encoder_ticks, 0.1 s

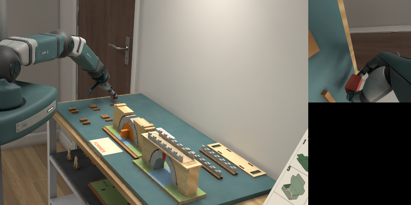R joints -91 85 39 2 -57, 66 829 58, 50 47 -73, -69 73 0, 23, tips 15 20 125, 15 71 125, 6 43 69. Torso joints 731. Base. Camera 772 -953 732, -26 90 -35, 95 30 7
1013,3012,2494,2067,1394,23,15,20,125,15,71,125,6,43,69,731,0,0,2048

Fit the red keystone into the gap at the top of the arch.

1033,2924,2639,2011,1396,8,16,24,124,16,67,124,6,43,69,731,0,0,2048
